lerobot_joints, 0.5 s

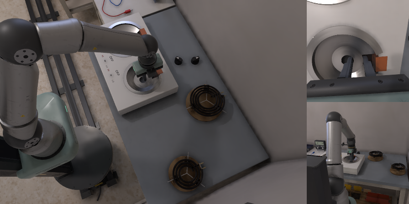R joints -19 27 -15 104 9 50 -89, 537 64 51, 0 0 -100, 100 -1 0, 25. Torso joints 404. Base. Camera 391 -322 868, 13 31 -94, 91 -41 -1
{"j1.pos": -18.9, "j2.pos": 26.9, "j3.pos": -14.8, "j4.pos": 104.2, "j5.pos": 9.0, "j6.pos": 49.8, "j7.pos": -89.3, "grip.pos": 23, "t1.pos": 404.4, "forward.pos": 0.0, "left.pos": 0.0, "turn_left.pos": 0.0}

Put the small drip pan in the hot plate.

{"j1.pos": -18.7, "j2.pos": 27.1, "j3.pos": -14.6, "j4.pos": 104.3, "j5.pos": 9.0, "j6.pos": 49.6, "j7.pos": -89.9, "grip.pos": 33, "t1.pos": 404.4, "forward.pos": 0.0, "left.pos": 0.2, "turn_left.pos": 0.0}
